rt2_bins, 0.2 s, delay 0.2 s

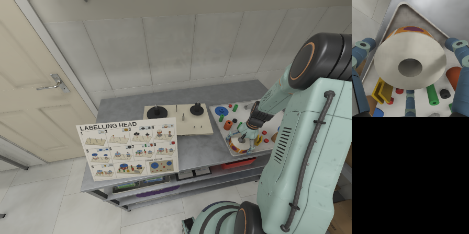R 357 -251 885, 0 0 -100, 100 4 0, 126, tips 0 -71 146, 62 36 147, -62 35 146. Base. Head -12 50. Camera 45 194 1564, 63 -14 -76, -21 -98 0

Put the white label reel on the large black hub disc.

0 128 128 128 128 128 128 50 128 131 128 126 127 128 130 127 128 128 128 128 128 128
